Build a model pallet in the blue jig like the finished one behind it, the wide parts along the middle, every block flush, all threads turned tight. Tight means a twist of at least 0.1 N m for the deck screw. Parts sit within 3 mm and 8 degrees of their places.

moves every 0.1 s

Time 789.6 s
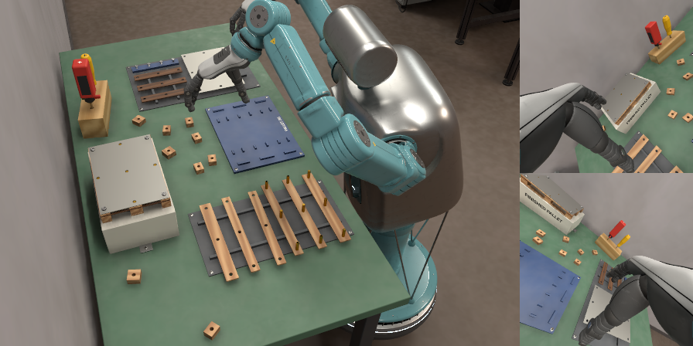C544 R494695596500600500401500486096t515488623i521606624m504606625e531688658 L475672486500600500599500514096t515512623i521394624m504394625e536665441

hold
R494497499 L492497499
R485494498 L480492497
R474494496 L465492495
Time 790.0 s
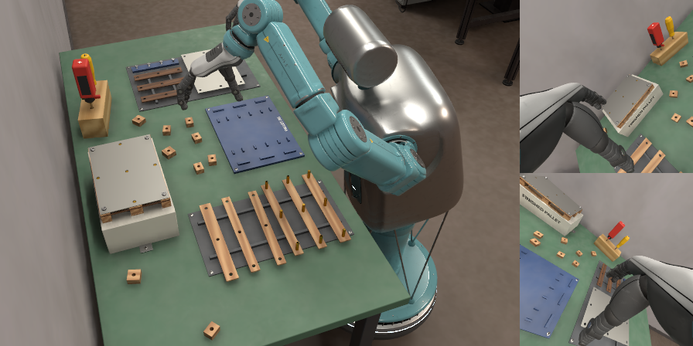C544 R490693595500600500401500486096t515488623i521606624m504606625e530687657 L470670485500600500599500514096t515512623i521394624m504394625e535665444

R466497495 L453496493
R465502495 L453503494
R470507496 L460509495
R481507497 L475508496
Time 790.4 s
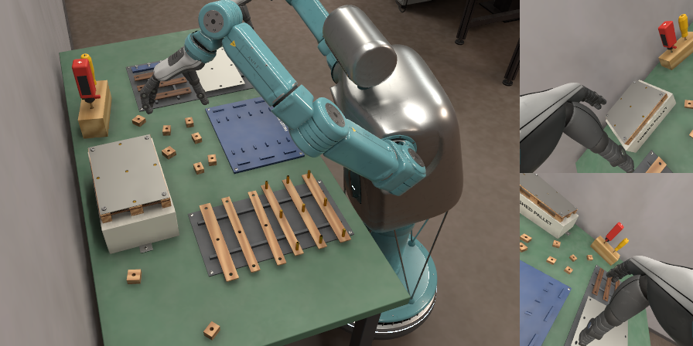C544 R477694593500600500401500486096t515488623i521606624m504606625e524686653 L452672482501600500599499514096t515512623i521394624m504394625e526666456

R492503499 L489504498
hold
hold
hold
R500501499 L501499500
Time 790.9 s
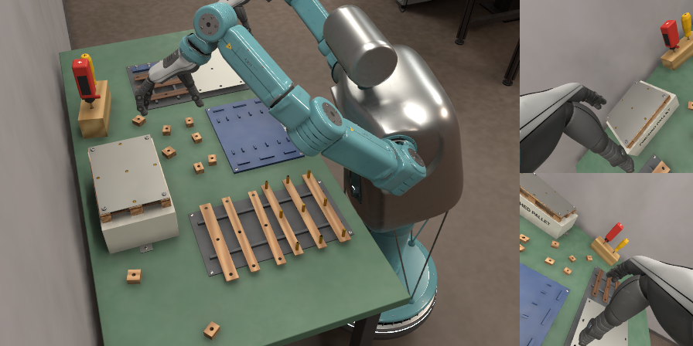C544 R476695593500600500401500486096t515488623i521606624m504606625e523687653 L450672482500600500599500514096t515512623i521394624m504394625e525667457

Re503497501 L501497500
R500501500e504495502 L501494500e499498502
Re504494503 L501491500e498497503
Re504494503 L501489500e498495504
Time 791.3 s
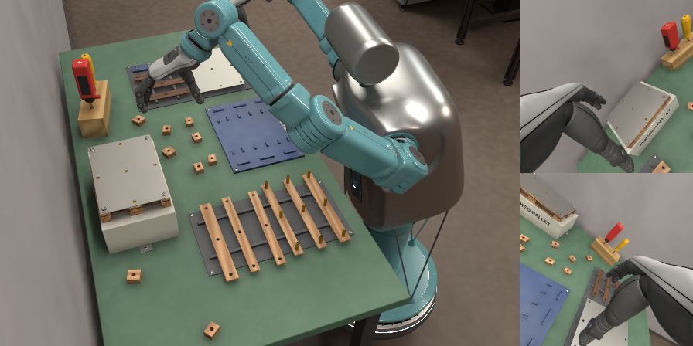C544 R476695593500600500401500486096t515488623i521606624m504606625e524685654 L451670482500600500599500514096t515512623i521394624m504394625e525666458

R499501500e505493503 L501488500e499493506
Re506492503 L500486501e500491508
Re507490504 L500484500e502487509
Re508489504 L501482500500500501500e503485510
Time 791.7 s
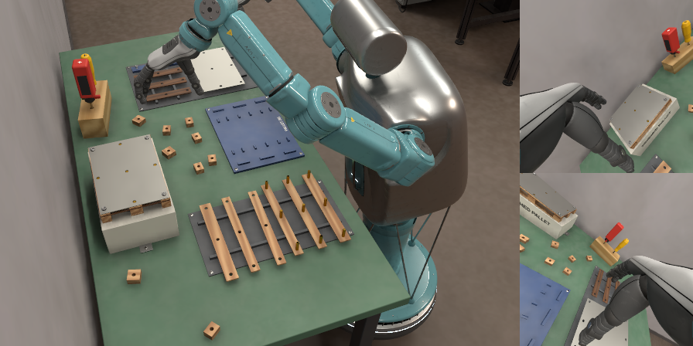C544 R475695593500600500401500486096t515488623i521606624m504606625e527681655 L451663482500600500599500514096t515512623i521394624m504394625e525662461

Re507490504 L500481500e503484513
Re507489504 L499480500e504482516
Re507488504 L500478501e505478520
Re506489504 L501478500e507477524
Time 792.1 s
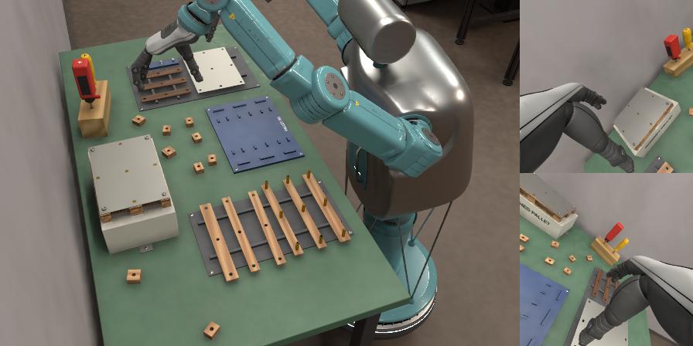C544 R476695593500600500401500486096t515488623i521606624m504606625e530677657 L451655482499600500599501514096t515512623i521394624m504394625e527654468

R500501500e506489503 L499481500e508477524
Re506488503 L499481500e510475529
Re507486503 L501478500e511474525
Re507484503 L505474501499500501500e511474514
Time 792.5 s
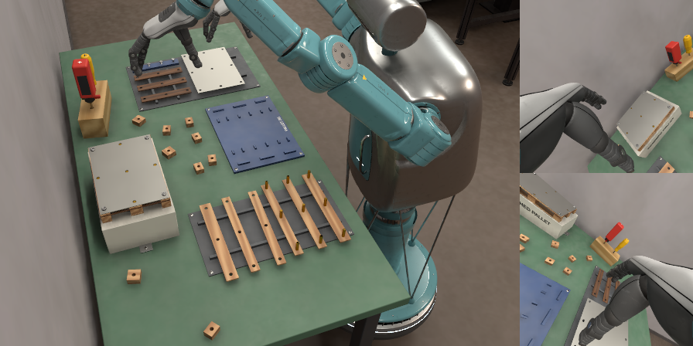C544 R475695593500600500401500486096t515488623i521606624m504606625e532671658 L451646482499600500599501514096t515512623i521394624m504394625e531643479

Re507484503 L508470501499500502500e511474505
Re507484502 L509468501e511474502
R500500500e507483502 L510469502500500502500e510474500
Re506483502 L509471502e509476499
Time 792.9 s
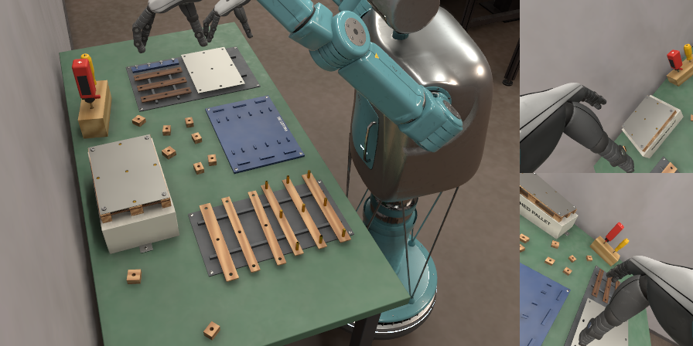C544 R476695593500600500401500486096t515488623i521606624m504606625e535664659 L455633483496600500599504514096t515512623i521394624m504394625e536632480

Re505486501 L508475501500500502500e508479500
R500500500e504489501 L507478500e507482501
R500499500e503492501 L506481501500500501500e506485501
Re502492501 L505484501e505487501
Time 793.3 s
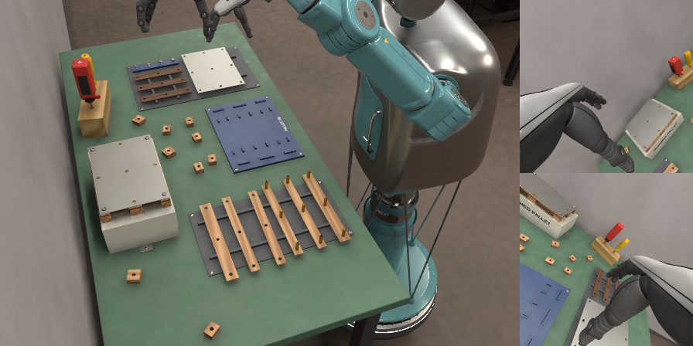C544 R475695593500600500401500486096t515488623i521606624m504606625e537659659 L458623483494600500599506514096t515512623i521394624m504394625e539624480

R501499500 L505488501499500501500e504491501
L503491500e503494500
hold
L501498500
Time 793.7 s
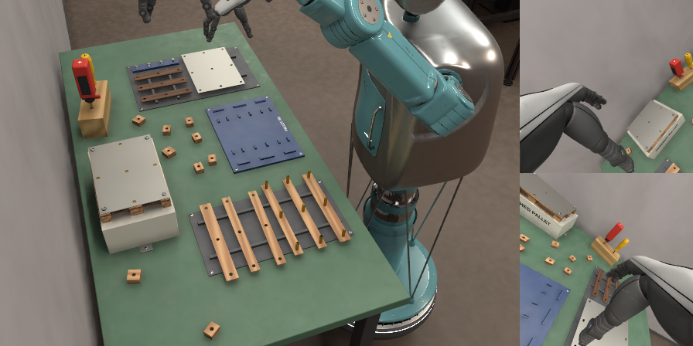C544 R476695593500600500401500486096t515488623i521606624m504606625e537657659 L459620483493600499599507514096t515512623i521394624m504394625e540621481

hold
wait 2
Ri499500500m500493500
Ri497500500m500467494
Ri495500500m501445473
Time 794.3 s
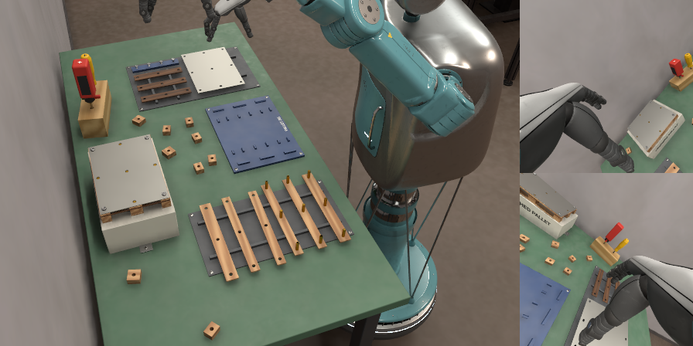C544 R476695593500600500401500486096t515488623i520606624m504594625e537657659 L460620483493600499599507514096t515512623i521394624m504394625e540621480

Ri495500500m502449457
Rm502472461
hold
Rm501497491
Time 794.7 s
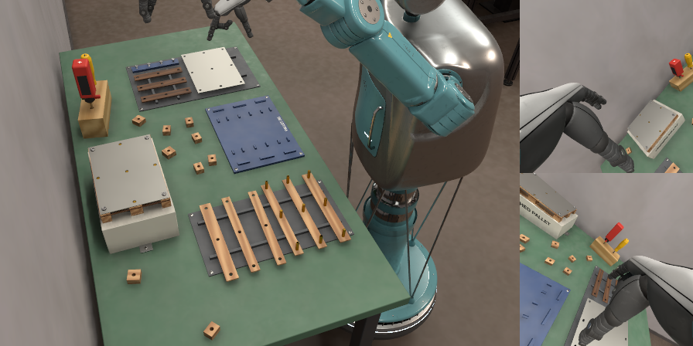C544 R476695593500600500401500486072t515488623i515605624m506544580e537657659 L460620483493600499599507514096t515512623i521394624m504394625e540621480

Rm500499494
Rm500500496
hold
hold
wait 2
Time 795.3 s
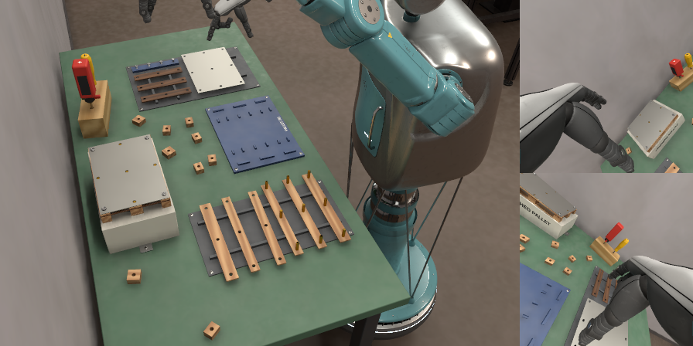C544 R476695593500600500401500486071t515488623i515605624m506543575e537657659 L460620483493600499599507514096t515512623i521394624m504394625e540621480

B495504502
B484513505
B471523508
B462530511
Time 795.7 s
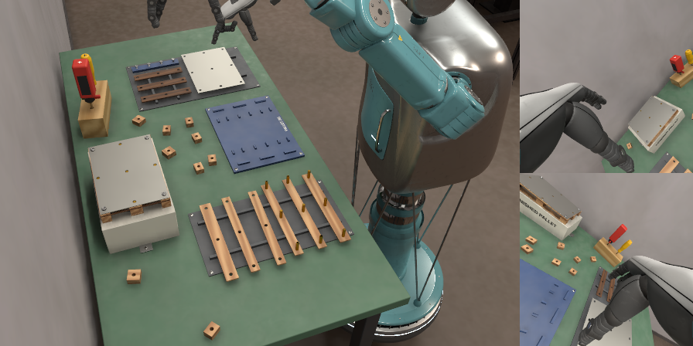C544 R481695588500600500401500484071t515488623i515605624m506543575e543657654 L467620478494600498599507515096t515512623i521394624m504394625e548621476

B460532512
B463530511
B471523509
B483513505
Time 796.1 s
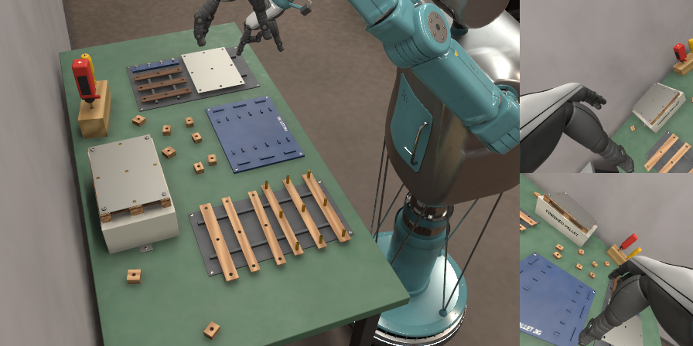C544 R499694572500600500402500481071t515488623i515605624m506543575e557657642 L488619462493600499598507519096t515512623i521394624m504394625e568621463

hold
hold
hold
hold
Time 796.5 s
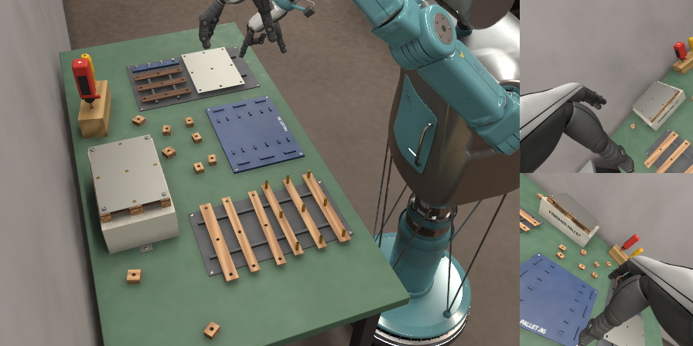C544 R499695572500600500402500481071t515488623i515605624m506543575e558657641 L488620462493600498598507519096t515512623i521394624m504394625e569621463

hold
hold
hold
hold
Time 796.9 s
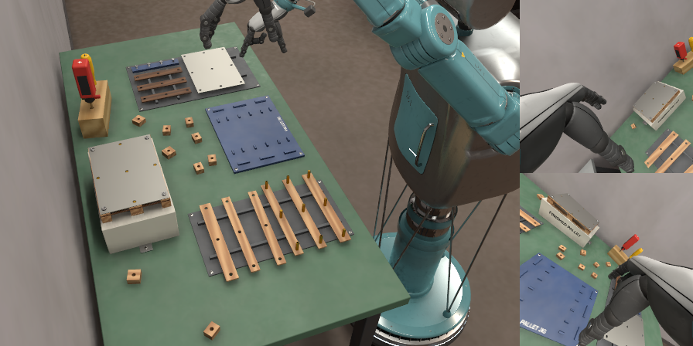C544 R499695572500600500402500481071t515488623i515605624m506543575e558657641 L489620462493600498598507519096t515512623i521394624m504394625e569621463

hold
hold
hold
hold
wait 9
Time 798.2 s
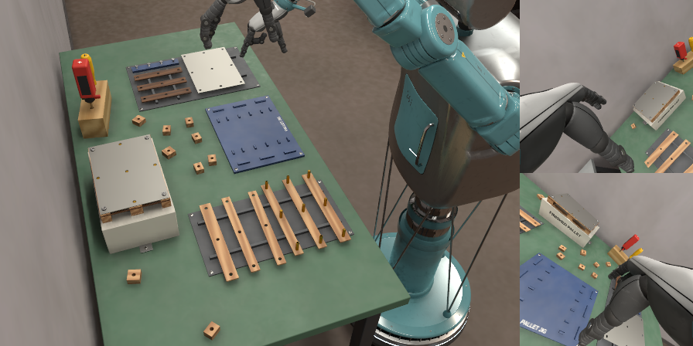C544 R500695572500600500402500481071t515488623i515605624m506543575e558657641 L489620462493600498598507519096t515512623i521394624m504394625e570621463

R504505490t500502501i500494502
R509510479t500507502i500487502
R513515469500499500500t500512501i500484498
R515518463500498500500t500512501i500488496
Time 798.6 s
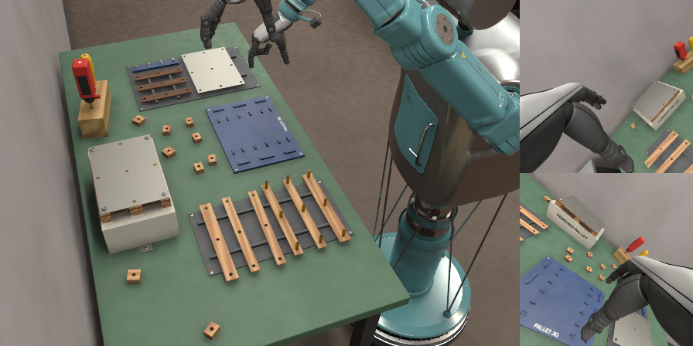C544 R504699562500600500402500480055t515496625i515589624m506543575e554657638 L489620462493600498598507519096t515512623i521394624m504394625e569621462

R518521459500498500500t500510500i500491489
R519522456500498500500t500505499i501489484e473494469
R519522455500498500500t500502497i501490487e473494464
R519522455500498500500t500505492i500497493e473497460
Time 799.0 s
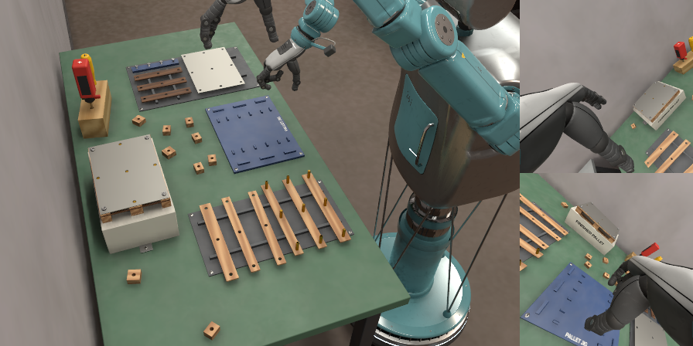C544 R511709544500600500403500477040t515505624i516576608m506543575e543654625 L489620461493600498598507519096t515512623i521394624m504394625e569621462

R519522455499498500500t501511484i500498498e474501457
R519522455499497500500t500511484i500499500
R519522455t500508493i500498500
R519522455500498500500t499506503i501492498m500500498
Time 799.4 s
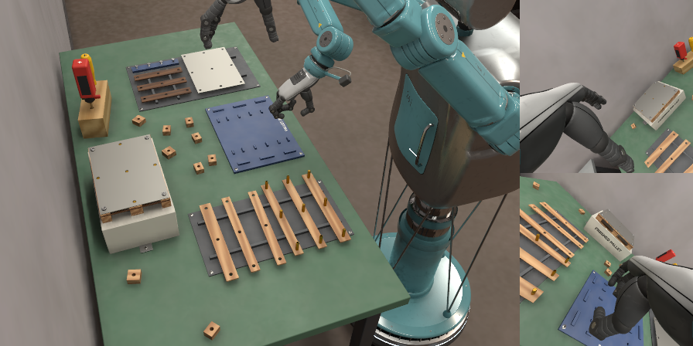C544 R519718524500600500403500474027t516517609i516575607m506543575e532656605 L489620462493600498598507519096t515512623i521394624m504394625e570621463

R519522455500497500500t500501498i500501500m500500499e486509448
R519522455500497500500t500502497i500497499e490510448
R519523455500497500500t501508494i501494498m500500497e494513448
R519523456t501499498i500502501m500500501e498516449 Le501499502
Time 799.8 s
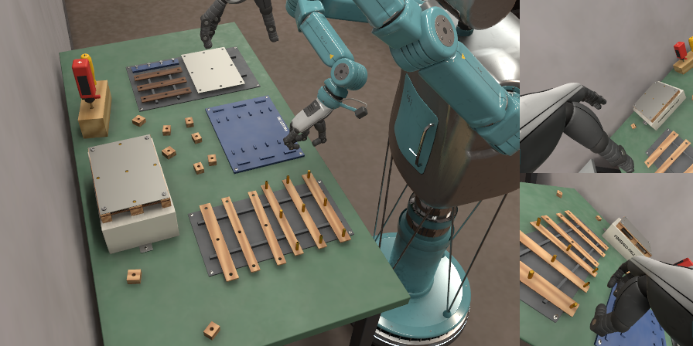C544 R527728505500600501405500470018t516523607i517569606m506543572e527661582 L489620461493600498598507519096t515512623i521394624m504394625e569621461

R519524456499498500500e501518451
R518525457499498500500t500495500e505519453
R517525460500498500500e508519457
R516525463500498500500e509526464 Le499500499
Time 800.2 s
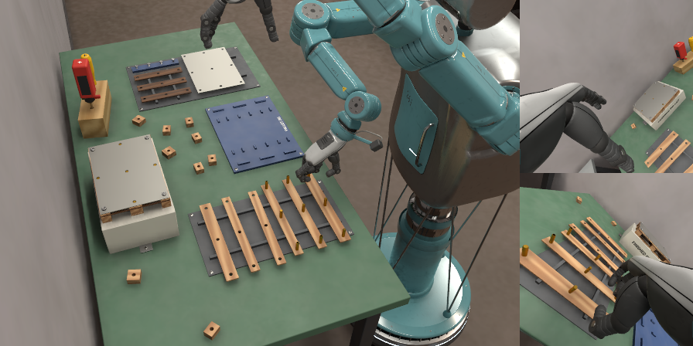C544 R535738488500600501405500468026t516518607i517575608m506543574e529669562 L489620461493600498598507519096t515512623i521394624m504394625e569621462

R513524470499498500500e509536475
R510523478e508540484 Le501500502
R505521487e507536492
R503518494e505529498
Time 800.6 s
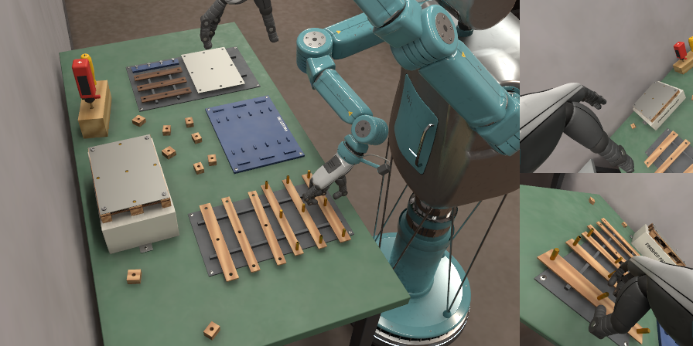C544 R538748479500600500406500467026t516518607i517575608m506543574e533684554 L489620462493600499598507519096t515512623i521394624m504394625e569621463

R501510498e503516501
Re501506501
hold
hold
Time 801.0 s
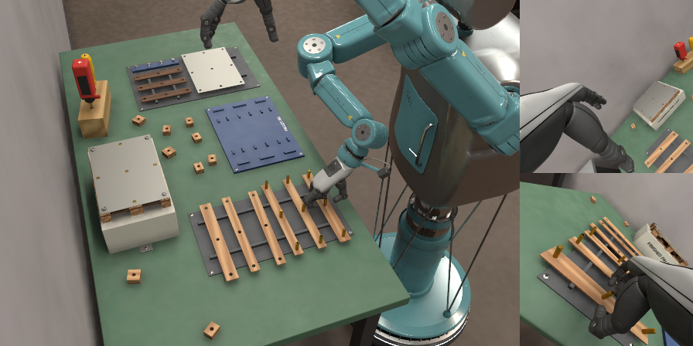C544 R539750479500600500406500467026t516518607i517575608m506543574e533688554 L489620462493600498598507519096t515512623i521394624m504394625e570621463

R500505500t500503500i500497500
R500508500t500505500i500495500e502511501
R500507500i500495500
Ri501495500
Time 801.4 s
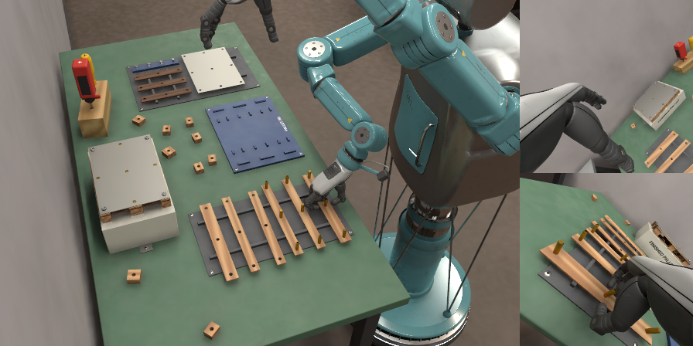C544 R539752479500600500406500467019t516522607i517570608m506543574e534691554 L489620461493600498598507519096t515512623i521394624m504394625e570621463

R500500500i501495500
Ri501495500
Rt501503500i501495500
Rt501504500i500495500
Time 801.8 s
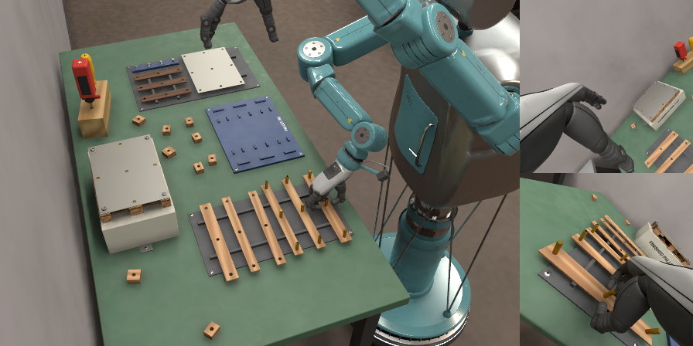C544 R539752479500600500406500467014t517524607i518565608m506543574e534691554 L489620462493600498598507519096t515512623i521394624m504394625e570621463

Rt501502500i500499500
Rt500501499i500498499m500500499
R500497500t500503498i501496497m500500497
R500493501e500504503
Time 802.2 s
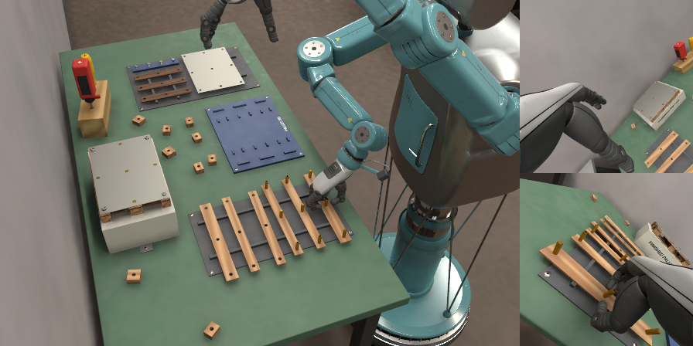C544 R539751479500600500406500467014t517525607i518565608m506543572e534691554 L489620462493600498598507519096t515512623i521394624m504394625e570621463

R497484509t500504499i501494498m500500497e498509512
R494479519t500504498m500500497e494506522
R489481536499500500500t500505498i501493498m500500497e488498537
R486487549e486493552
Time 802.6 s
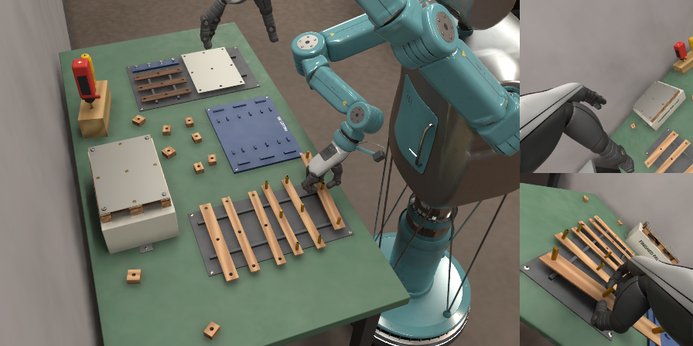C544 R535743490500600499406499467013t517526607i518565609m506543569e531692564 L489620461493600499598507519096t515512623i521394624m504394625e570621463

R482493558499500499500i501493497m500500497e489493563
R480497560499500499500e495493569
R476498559498500499500m500500497e502491571
R471499557e509489571 Le499501496
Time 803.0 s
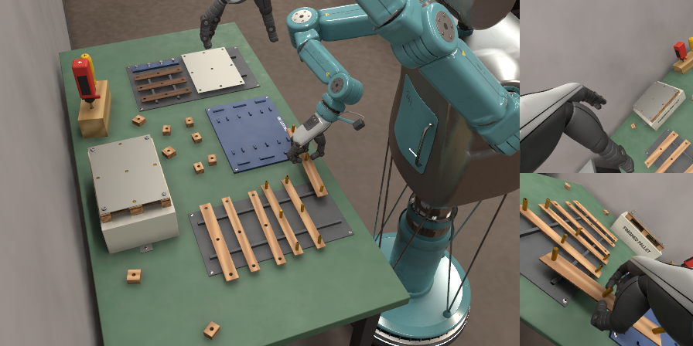C544 R526742515501600496406499466013t518526607i518565609m506544566e529689592 L489619462493600498598507519096t515512623i521394624m504394625e570621464

R467500554499499499500m500500497e515489567
R463500552499499499500e520488562
R459499549498500499500e523487554
R457499547t499504497m500501499
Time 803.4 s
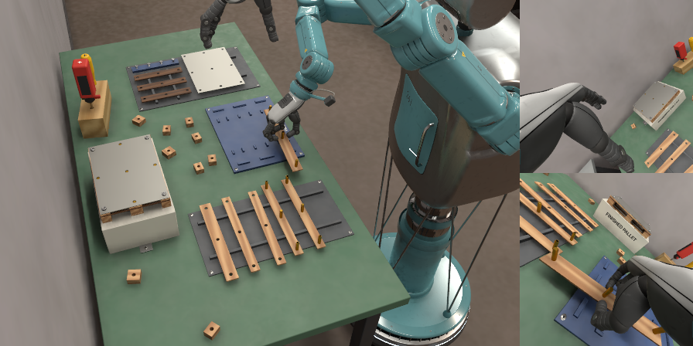C544 R510742536502600494406500466013t518526607i518565609m506544563e537684618 L489619462493600498598507519096t515512623i521394624m504394625e570621462

R457501544499500499500
R459504541499500500500
R465509535499500500500
R473514527499500500500
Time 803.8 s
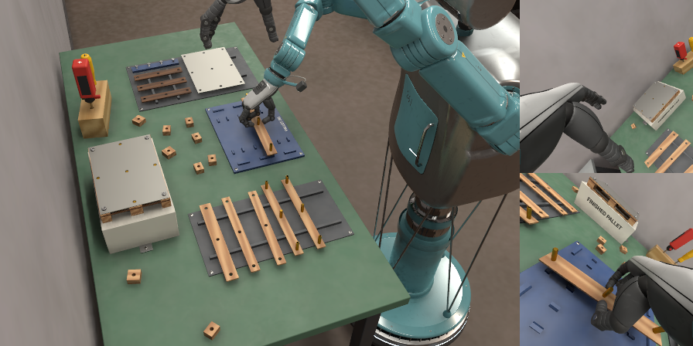C544 R494744552503600492406500465014t517526607i518565609m506544563e545682630 L489620462493600498598507519096t515512623i521394624m504394625e569621462

R484517516
R493517507
R498511502
hold
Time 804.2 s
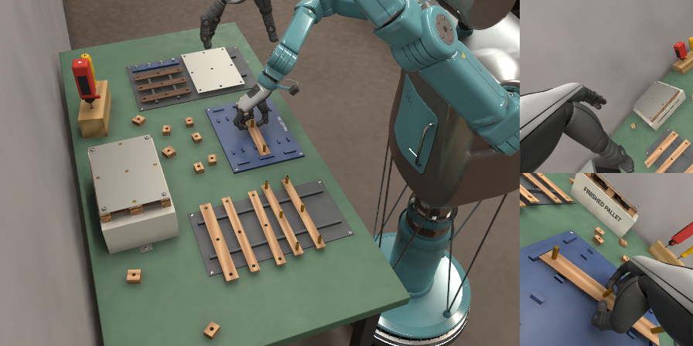C544 R491750556503600492406500465014t517526607i518565609m506544563e546684631 L489620462493600498598507519096t515512623i521394624m504394625e569621462

hold
hold
R500499501496500499500e502496503
R500499501492500498500
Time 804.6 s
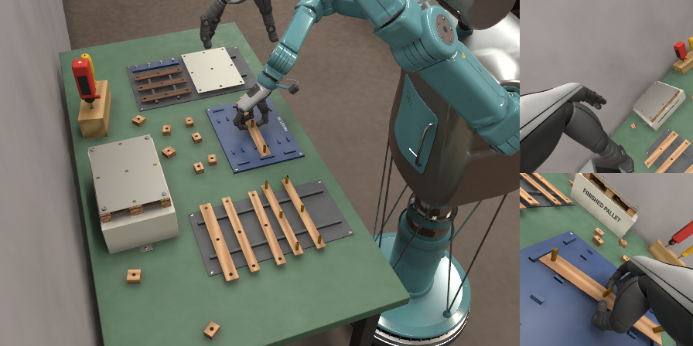C544 R491750556504599488406500465014t517526607i518565609m506544563e547684632 L489620461493600498598507519096t515512623i521394624m504394625e569621462

R500501501494500498500
R500504501
R500505500
R500506500
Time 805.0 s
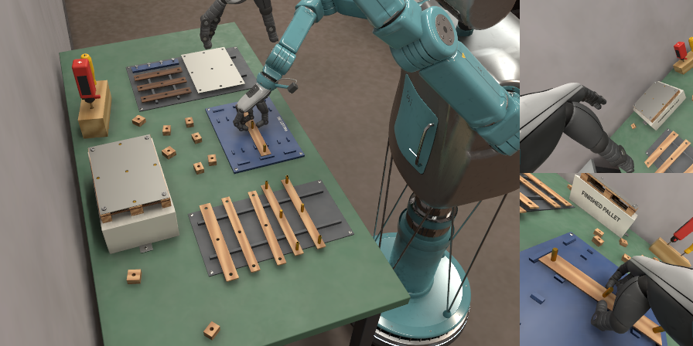C544 R491751556505599485406500465014t517526607i518565609m506544563e548684633 L489620461493600498598507519096t515512623i521394624m504394625e569621462

hold
hold
hold
R500501500t499502499i500496498
R500502500t499500500i500499500
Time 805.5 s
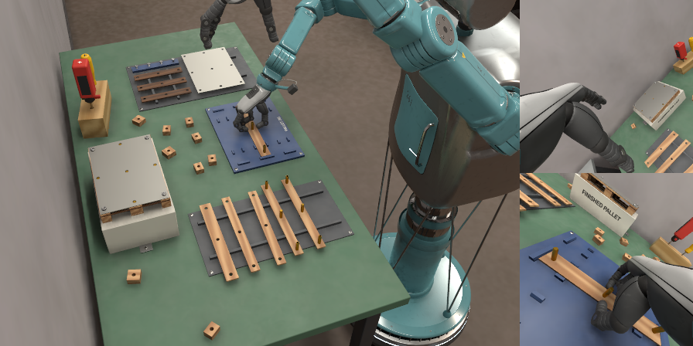C544 R491752556505599485406499465014t517526607i517565609m506544563e548685632 L489620462493600498598507519096t515512623i521394624m504394625e569621462

R500502500t500499500i500501500
Rt500498500i500502500
R500500500t500497500i500503500
R501497499t500496500i500504500
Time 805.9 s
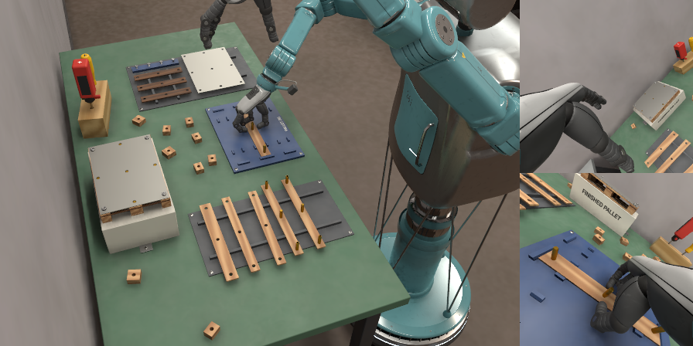C544 R491753556505599485406500465017t517524607i517568609m506544563e547685632 L489620462493600498598507519096t515512623i521394624m504394625e569621462

R503487494t500496499i500506499m500499505
R505479487t500499499i499504499m500499506
R511478471501500500500m500500506
R518483456502500501500m500500506
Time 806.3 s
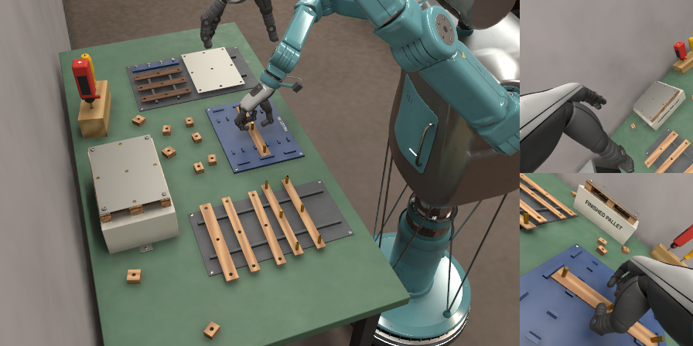C544 R495745547505599486406500465021t517522606i517572608m506544569e545683630 L489619462493600498598507519096t515512623i521394624m504394625e569621462

R522489447503500501500m500500505e474501464
R523493444503500501500m500500504e472502456
R523495443503500501500e474504450
R523496443503500501500e477505444
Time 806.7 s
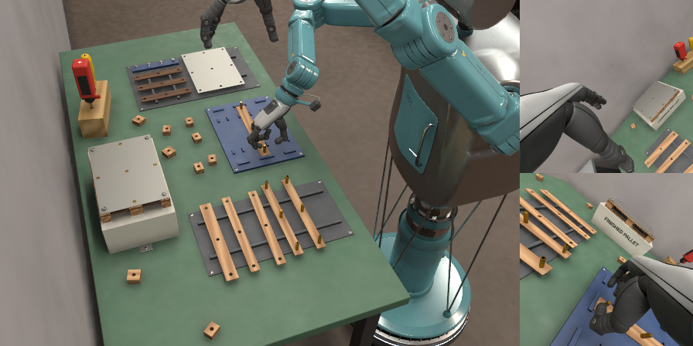C544 R505742524503599490406500465021t517522606i517572608m506544574e534685613 L489619462493600498598507519096t515512623i521394624m504394625e570621463

R523497443504500501500e481505440
R523498443504500501500e486504437
R523500443503501501500e492504436
R523501443503501502500e498503435 Le500500500
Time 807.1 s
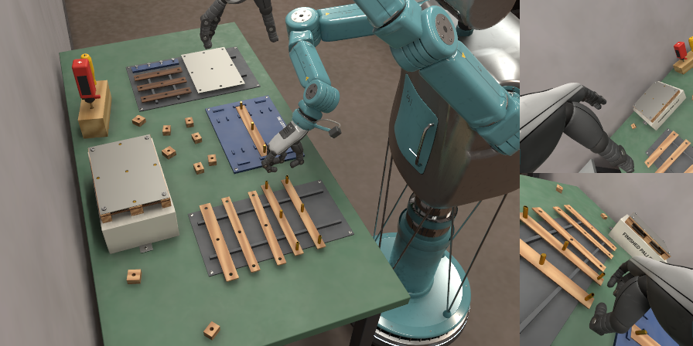C544 R514741500502600496406500466021t517522606i517572608m506544574e528686587 L489620462493600498598507519096t515512623i521394624m504394625e569621462

R523502444503500502500e503504437
R522504447502500501500e509504441
R519508454502500500500 Le500500499
R516512463e514513461
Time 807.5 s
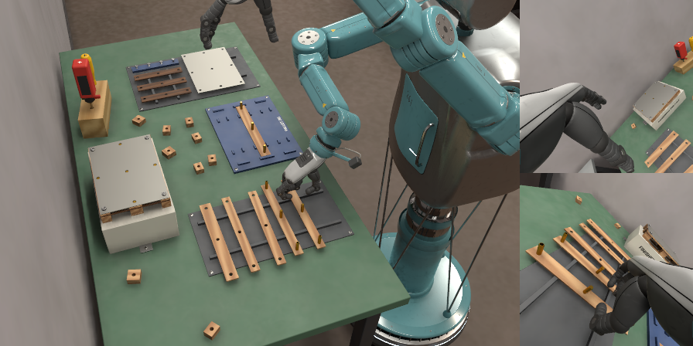C544 R523744478501600500406501467021t517522606i517572608m506544574e531688561 L489620461493600498598507519096t515512623i521394624m504394625e569621462

R511515476500500501500e513522476
R505516488500500501500e511523489
R501511496e506515497
R500505499
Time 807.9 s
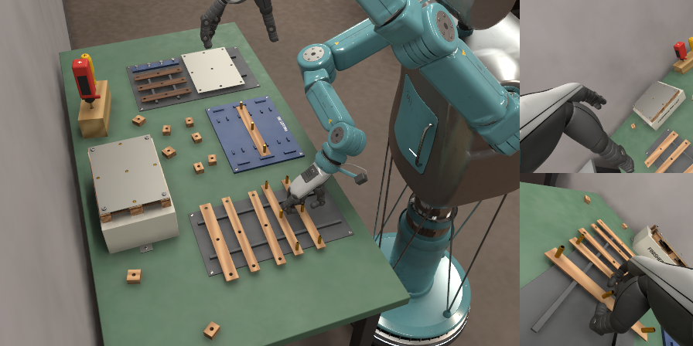C544 R525749474500600500406500467021t517522606i517572608m506544574e535696554 L489620462493600498598507519096t515512623i521394624m504394625e570621463

hold
R500500500
R500500500t500503500i500497500
R499504500t501505500i501495500
R497508500i501495500e503509501
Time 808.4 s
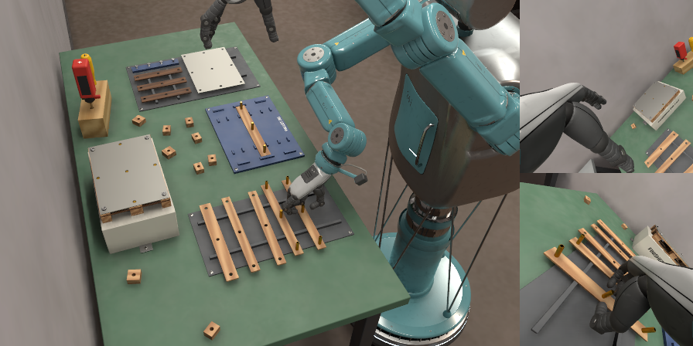C544 R525750474500600500406500467017t517524606i517570608m506544574e536696555 L489620462493600498598507519096t515512623i521394624m504394625e570621463

R498507500t500503500i501495500
Ri501495500
Rt500502500i500495500
Rt500502500i500495500
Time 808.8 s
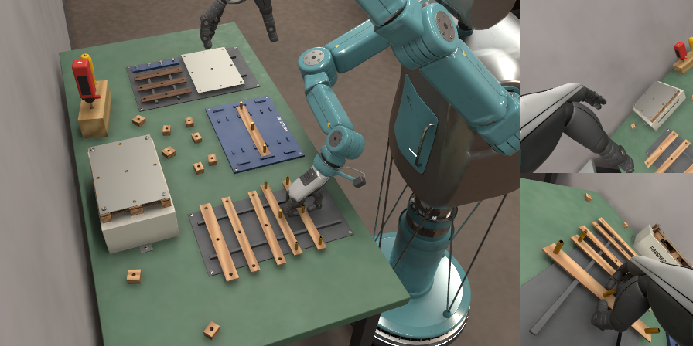C544 R524752474500600500406500467011t517527606i518563608m506544574e536699555 L489620462493600498598507519096t515512623i521394624m504394625e570621463

Rt500503500i500495500
Rt500504500i500495500
Rt500501499i500498499
Rt500503498i501496497m500500498
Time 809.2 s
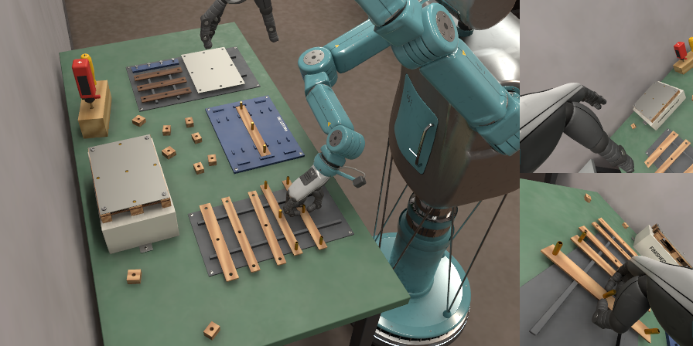C544 R524751474500600500406500467009t517528607i518561609m506544574e536698555 L489620462493600498598507519096t515512623i521394624m504394625e570621463

R500498500t500504497i501495496m500500497
R499493501i501495497m500500497e501503502
R497484509m500500497
R494479519499500500500t500503498m500500497
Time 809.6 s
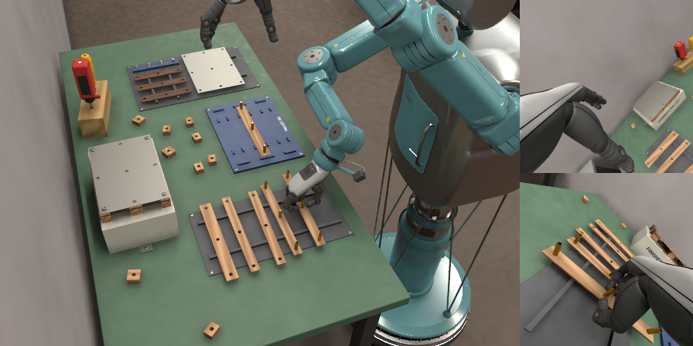C544 R523747476500600500406500467008t518530607i518562608m507544570e536699556 L489620461493600498598507519096t515512623i521394624m504394625e569621462

R489480536498500500500
R485487550498500499500m500500497
R481493558498500499500e489496562
R478497559497500498500m500500497e495494566
